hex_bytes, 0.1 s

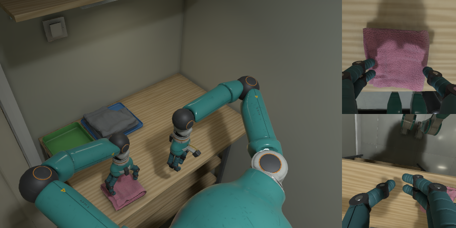R 66 873 677, 0 100 0, -59 0 -80, 12, tips 0 -15 146, 12 14 146, -12 14 147. L -146 966 644, 0 100 -1, 80 0 60, 87, tips 0 53 146, 12 -51 147, -12 -51 147. Base. Camera 1820, 3 67 74, 100 -4 0

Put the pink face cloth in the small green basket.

83178F7EE7FC8017ECE7F8008008008008008008008008008017FD82880380B7F54DB800800800800800800800800800800800800
